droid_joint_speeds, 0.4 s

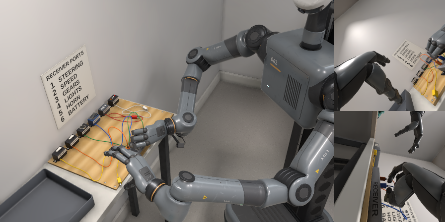R joints 40 51 -71 99 -48 -59 56, 661 -142 55, 83 -49 -27, 56 71 44, 5, tips 17 31 108, 25 61 109, 6 44 75, -13 40 67. L joints 43 24 -6 72 108 -53 -83, 741 67 151, 54 -68 -50, -3 58 -82, 96, tips 17 13 122, 29 -106 123, 6 -107 125, -18 -107 121. Torso joints 572. Camera 842 789 929, -26 -74 -62, -93 37 -5

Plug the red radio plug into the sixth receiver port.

[-0.02, 0.04, 0.05, 0.25, 0.21, -0.08, -0.20, 0.96, 0.000, 0.000, 0.000, 0.000, 0.000, 0.000, 0.000, 0.000, 0.000, 0.000, 0.000, 0.000, 0.00, 0.00, 0.00, 0.00, 0.00, 0.00, 0.00, 0.00, 0.000, 0.000, 0.000, 0.000, 0.000, 0.000, 0.000, 0.000, 0.000, 0.000, 0.000, 0.000, 0.000]
